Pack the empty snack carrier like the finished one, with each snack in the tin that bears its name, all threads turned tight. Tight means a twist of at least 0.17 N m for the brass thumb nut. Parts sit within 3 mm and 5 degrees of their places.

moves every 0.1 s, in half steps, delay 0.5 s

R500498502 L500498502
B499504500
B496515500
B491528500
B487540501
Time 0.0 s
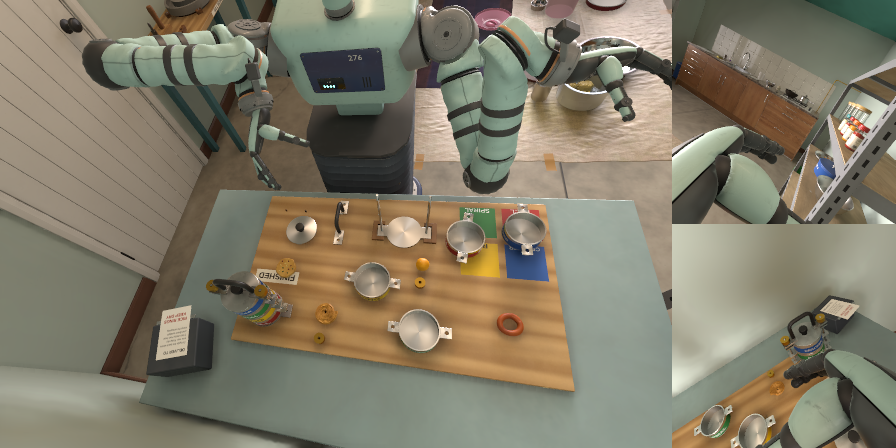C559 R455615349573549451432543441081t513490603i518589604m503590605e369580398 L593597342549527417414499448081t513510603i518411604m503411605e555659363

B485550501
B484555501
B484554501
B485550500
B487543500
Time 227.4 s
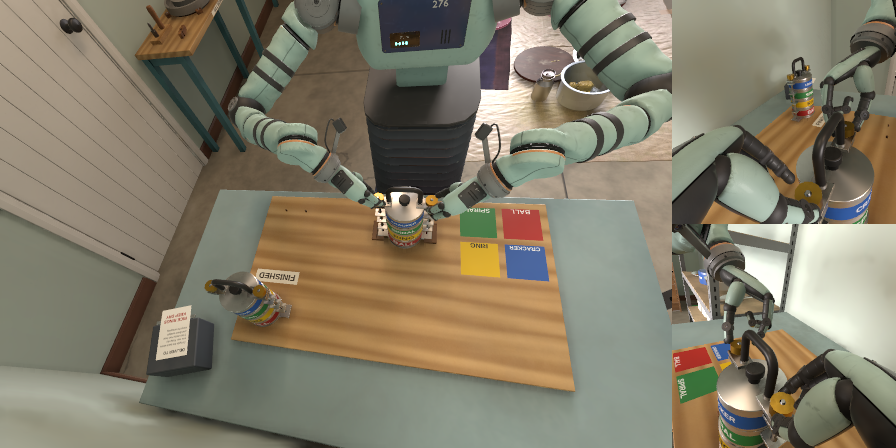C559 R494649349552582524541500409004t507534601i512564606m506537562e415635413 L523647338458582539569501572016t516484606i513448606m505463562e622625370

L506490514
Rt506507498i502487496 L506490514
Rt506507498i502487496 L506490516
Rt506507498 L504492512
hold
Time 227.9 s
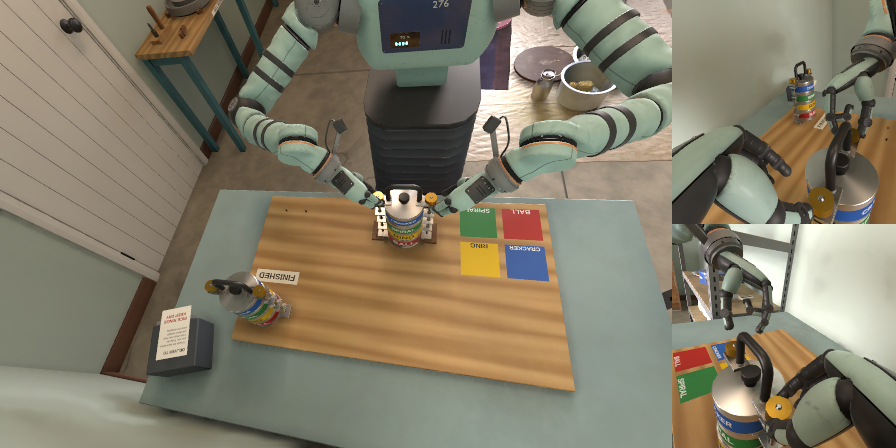C559 R494649349552582524541500409008t509527604i512558606m506537562e415635413 L525643338458582539569501572020t513483604i513439605m505463563e624623370

Rt505507498
Rt504507498
hold
R500496504i501489497 L496506506
L490518508500502500500
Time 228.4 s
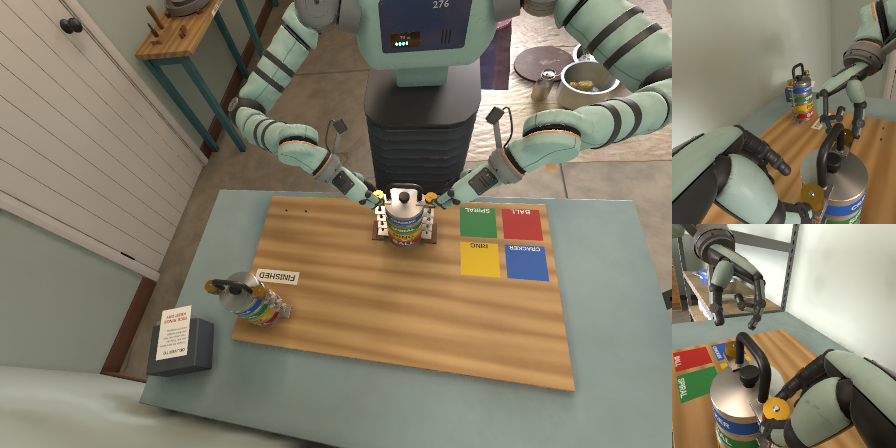C559 R494649349552582524542500409010t513524604i513555605m506537562e415635413 L526642341458582539569501572020t513483604i513438605m505463563e627621371

Rt503507499 L486522510
Rt502507499 L486520512
Ri501490497 L488518512
L490516510500500498500
Rt502507498 L494508508
Rt502506498 L498500504500500500500
hold
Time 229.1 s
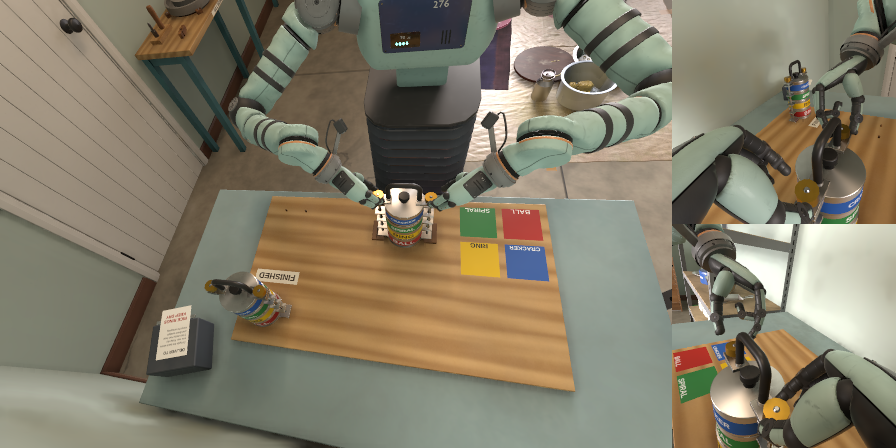C559 R494649349552582524542500409010t514524604i513555605m506537562e415635413 L524646342458582540570501572020t513483604i513438605m505463563e625624371

Ri501491497
Rt501506499 Lt500499500i500501500
Lt500497500i500504500m500500499
R500496504 L500498504t500499500i500501500m500500499
L500498504500502500500m501500500
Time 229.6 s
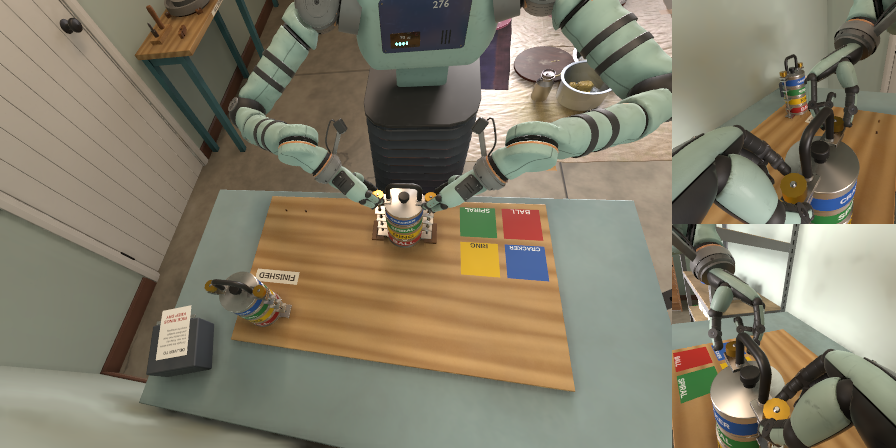C559 R494649349552582524542500409010t514523604i513555605m506537562e415635413 L522649343459582540570500572020t513483604i513438605m505463563e624626371

Lt499500500i499502500m500500501
Ri501492498 L500496502500502500500t500496500i500505500
Li500505500
L500496502500502500500t500496500
Li500504499m500500499
Rt501505499 Lt500493499i501509498m500500498
Rt501504499i501494498 Lt501488497i502514496m500500497
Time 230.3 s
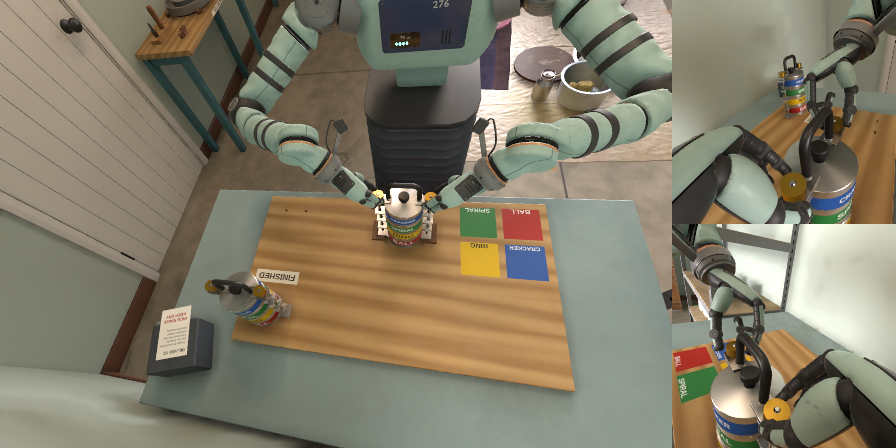C559 R494649349552582524542500409010t513523604i513555605m506537562e415635413 L522650344459582540570500571018t513482604i513440605m506463562e624626371

Rt501499500i501498499 Lt501487496i502514495m500500497
R500496502500502500500t501498499i501499499 L500496504498498500500t501488497i502513496m500500497
Rt501497499i501500499 Lt500491498i501511497m500500497
R500496504500502500500t501497499i501501499 L500496504500500500500t501492498i501509498
R500496504500508500500t500496501i500502500 L500498502t501493498i501508498m500500497
R500498504500516500500t499497501i500502500 Lt501496499i501506499
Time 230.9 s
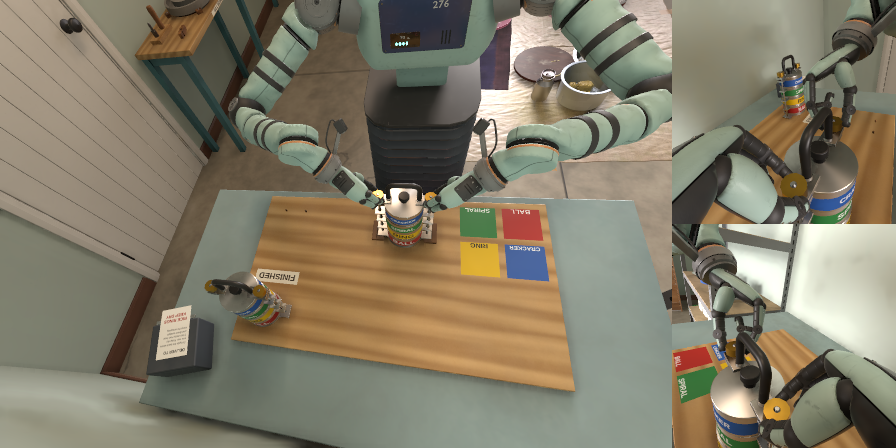C559 R494649349552582524542500409010t513524604i513555605m506537562e415635413 L522649343460582541571500570010t513477604i513445605m505463561e624626371

R500498504500514500500 Lt501497499i501504499
R500496504500508500500t499502500i499501501 Lt500498500i500503500
Rt499506500i499496501 Lt500499500m500500501
R500498502498502500500t500506500i500493501 Li500502499m500500502
Rt500505500i500495500 Li500502499m500500503
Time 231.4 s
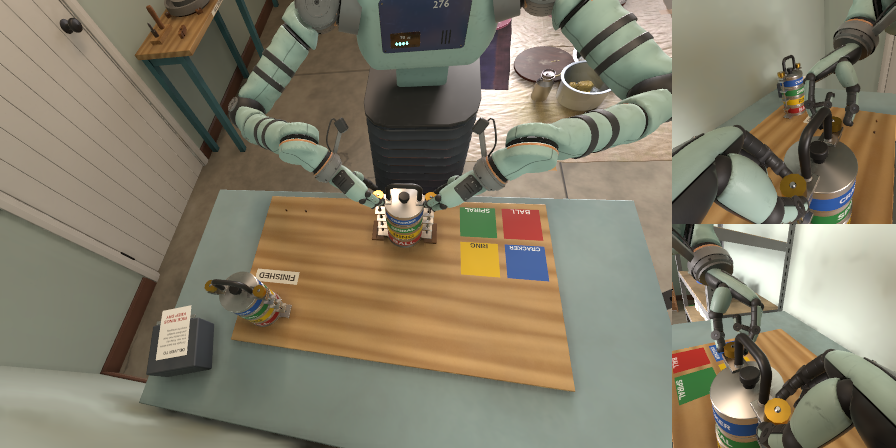C559 R494649349553582522538501408015t514520604i514558604m506537562e415635414 L522650343460582541571500570010t513477604i513446605m505463557e624626371

R500498502500502500500t500504500i500501500 Lt500499500m500500503
Rt500501500i500495499 Lt501498500m500500503
Rt500506498i501489497m500500499 Lt501496499i501504499
R500496502500498500500t501512496i502482495m500500497 Lm500499500
Rt501515495i503481494 Lm500500499
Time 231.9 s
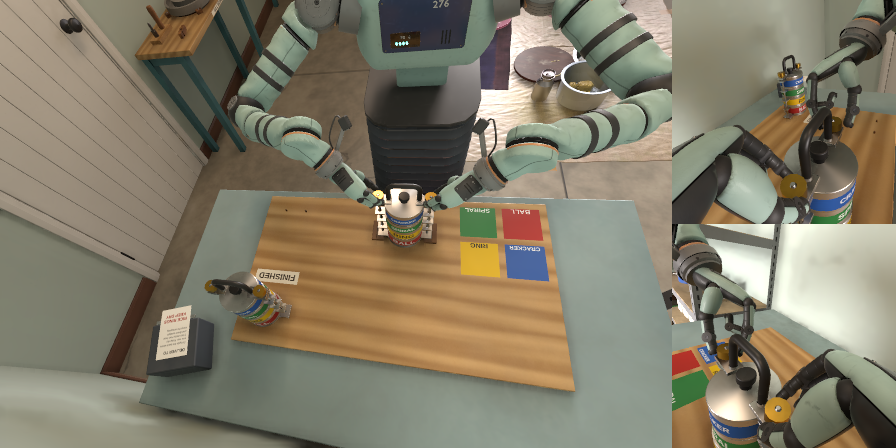C559 R494649349554582518531500405012t513522604i513557606m506537562e414635415 L522649343460582541571500570011t513478604i513445606m505464556e624626371

Rt502515495m500500497 Lt500495499i500506499
R500496504m500500497 Lt501492498i501508498m500500498
Rt502516495i503481494 Li501509498m500500497
R500496504500506500500t503524491i505474489m500500497 Lt501494499i501507499
R500496504500514500500t503524490i505473488 Li501506499m500500498
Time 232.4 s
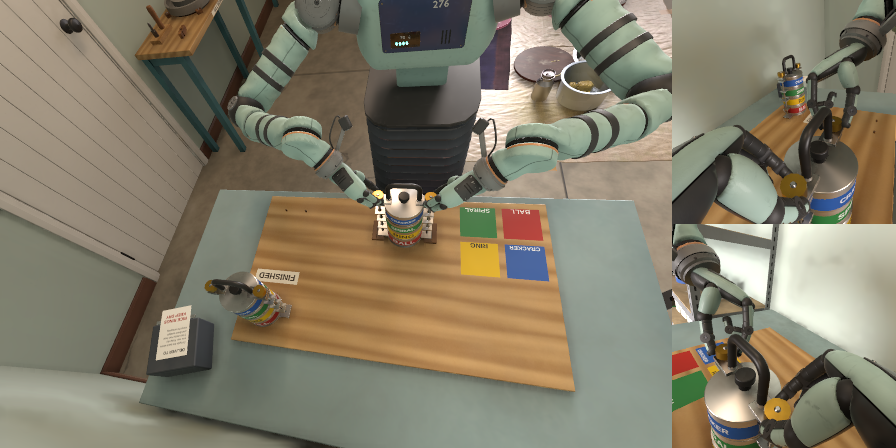C559 R494649349554582518531500405010t512524604i512555606m506537561e414635415 L522650343460582541571500570011t513478604i513445605m506464559e624626371

R500498506500522500500t503526490i505472488m500500498 Lt500496499i500504499
R498498508500530500500t504525490i505473488m500500498 Lt500497500i500503499
R498496506500534500500m500500498 Lt500498500m500500501
R500496506500538500500t505522492i504474489m500500498 Lt500499500i500502500m500500503
R500496504498528500500t505520493i503475490m500501498
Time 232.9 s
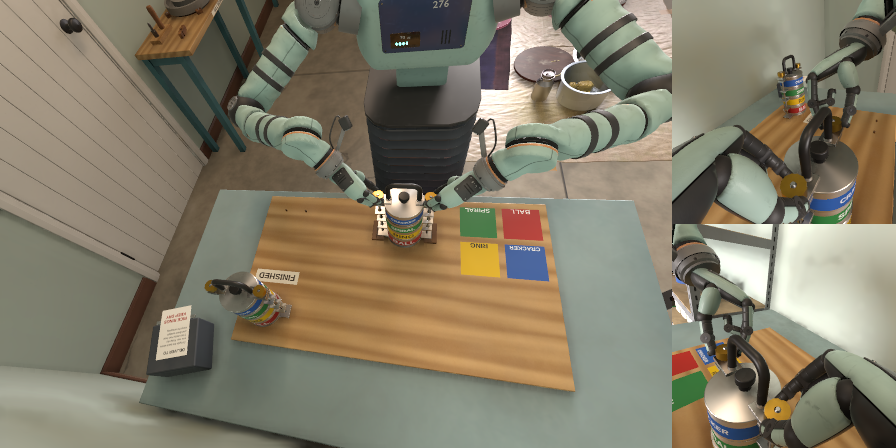C559 R494649349555582517529500404009t512524604i513554606m506537557e414635415 L522650343460582541571500570010t513477604i513446605m506463556e624626371

Ri504477491 Lm500500503
Rt505518494i503478492 Lt500499500
Rt505517494i502479492 Li500502499m500500502
Rt505517495
R500498504500510500500t505516495i503480493 Lm500500502
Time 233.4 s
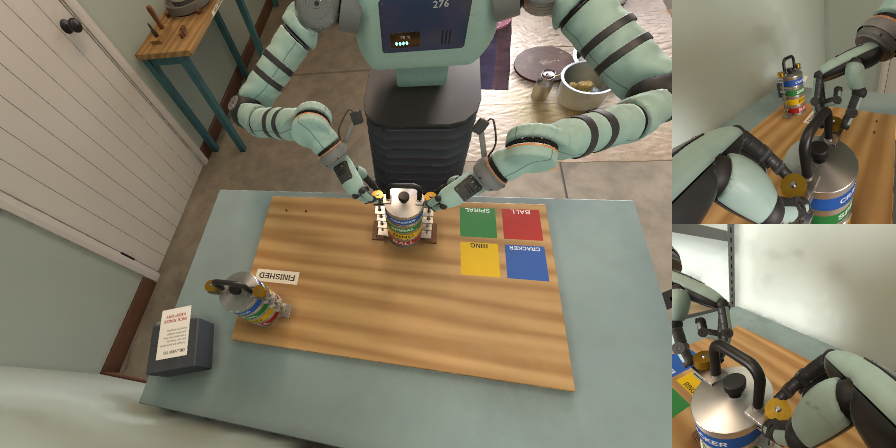C559 R494649349557582501501501400008t510525604i513555606m506537554e414637417 L522650343460582541571500570011t513478605i512445606m506463556e624626371

R500498506500526500500i503481493
R500498508500536502500t505516495 Lt500500499
R502498508500542502500t505517495i504480493
R502498506500534500500t505519494i504478492
Rt505520493i504476491 Lt500496500i501504500
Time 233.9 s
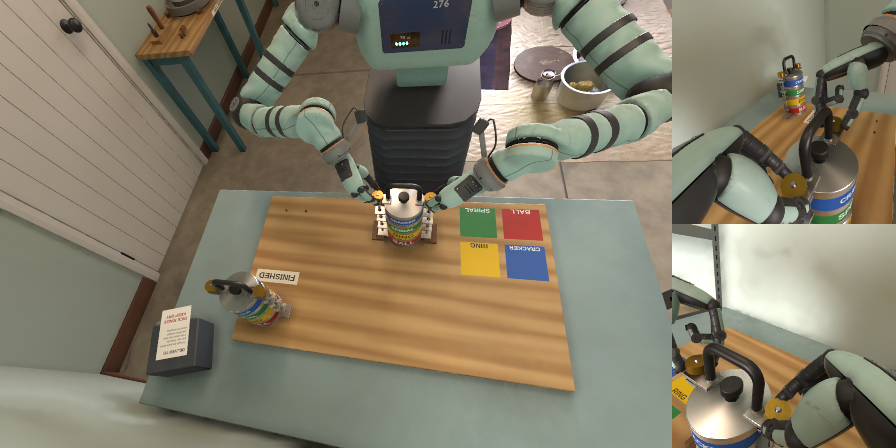C559 R494649349557582498497500400009t511525604i512555606m506538552e414637417 L522650343460582541571500570011t513478605i512445606m506464560e624626371

Ri502476490 Lt500492499i501507498m500500499
Lt501488498i502512497m500500497
Rt505519494i503477491 Lt500491498i501510497
Rt505516495i500479492 Lt501493498i501507498m500500497
R502496504500508500500t505519493i501477490 Lt501496499i501504499m500500497
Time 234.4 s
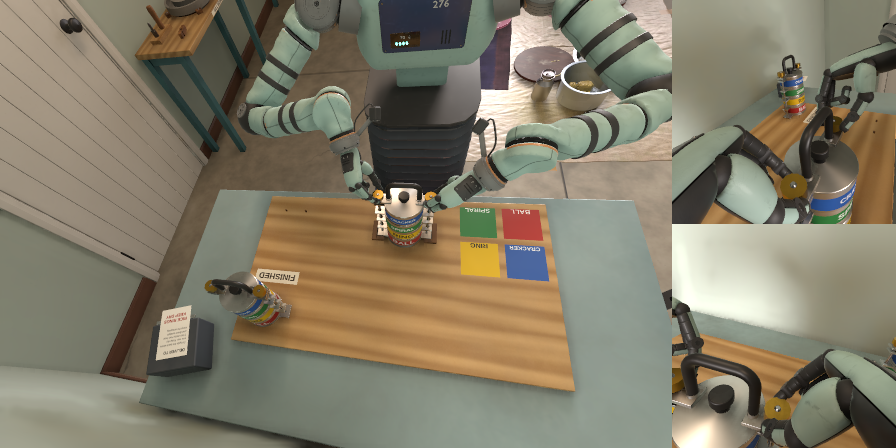C559 R494649349554582481467500406009t512525604i515555606m506538552e418641415 L522650343460582541571500570012t513479604i512445605m506464561e624626371

R502496504500522500500t505520493 Lt501498499i501503499
R502498506500532500500i503478491 Lt500498500m499500500
R500498508500540502500t502522491i504477490 Lt499499500i500502500m500500502
R500496506500534502500t503523490i505475489 Lt499496499i500504499m500500502
R500496504500518500500t503523491 Lt499495499i500505499
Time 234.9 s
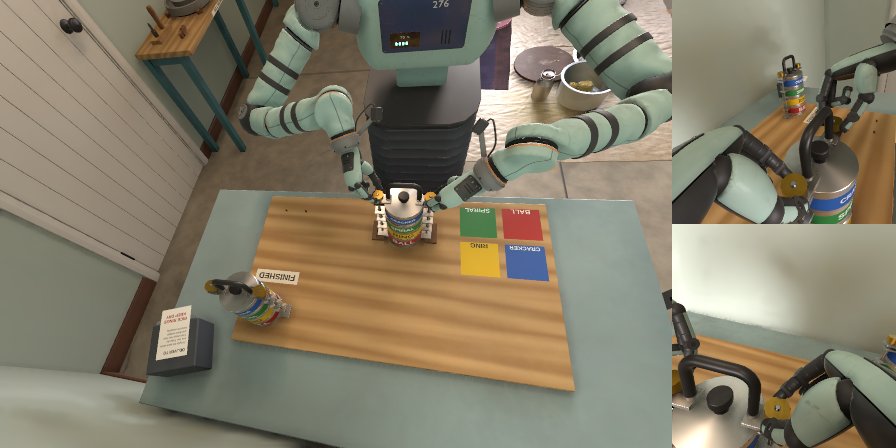C559 R494649349554582481466500406009t512525604i514555606m506538552e418641415 L522650343460582541571500570010t513477604i513446605m506464558e624626371

Ri503474488 Lt500497499i500504499
Rt504521491i504476489
Rt503520492i504478491 Lt500499500i500503500
Rt501512497i501487496 Li500501500
Rt500501500i500499500 Lt500499500i500501500
